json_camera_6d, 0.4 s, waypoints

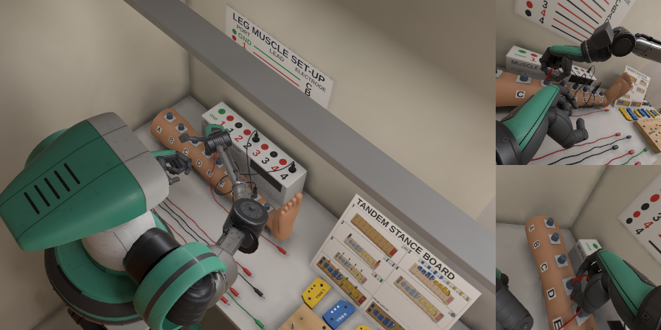R -129 -58 1829, -16 51 85, 2 -86 52, 1, tips 18 34 107, 19 55 109, 6 45 63, -10 43 56, -22 41 51. L -198 43 1723, 61 79 1, -71 55 -44, 11, tips 18 -28 107, 18 -66 108, 7 -43 74, -10 -40 66, -21 -39 59. Base. Camera 2420, 6 -58 -81
{"right": {"position": [-0.129, -0.058, 1.829], "rotation": [-0.986, -0.099, -0.131, 0.017, -0.855, 0.518], "gripper": 0.001, "thumb": [0.018, 0.034, 0.107], "index": [0.019, 0.055, 0.109], "middle": [0.006, 0.045, 0.063], "ring": [-0.010, 0.043, 0.056], "little": [-0.022, 0.041, 0.051]}, "left": {"position": [-0.198, 0.043, 1.723], "rotation": [0.353, -0.267, -0.897, -0.708, 0.550, -0.442], "gripper": 0.011, "thumb": [0.018, -0.028, 0.107], "index": [0.018, -0.066, 0.108], "middle": [0.007, -0.043, 0.074], "ring": [-0.010, -0.040, 0.066], "little": [-0.021, -0.039, 0.059]}, "base": [0.000, 0.000, 0.000]}

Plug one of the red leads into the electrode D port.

{"right": {"position": [-0.129, -0.055, 1.833], "rotation": [-0.987, -0.100, -0.128, 0.018, -0.849, 0.529], "gripper": 0.000, "thumb": [0.021, 0.059, 0.090], "index": [0.025, 0.030, 0.089], "middle": [0.006, 0.045, 0.063], "ring": [-0.010, 0.042, 0.056], "little": [-0.021, 0.041, 0.051]}, "left": {"position": [-0.197, 0.042, 1.726], "rotation": [0.353, -0.270, -0.896, -0.708, 0.549, -0.444], "gripper": 0.012, "thumb": [0.018, -0.028, 0.107], "index": [0.017, -0.066, 0.108], "middle": [0.007, -0.044, 0.074], "ring": [-0.010, -0.041, 0.066], "little": [-0.022, -0.039, 0.059]}, "base": [0.000, 0.000, 0.000]}
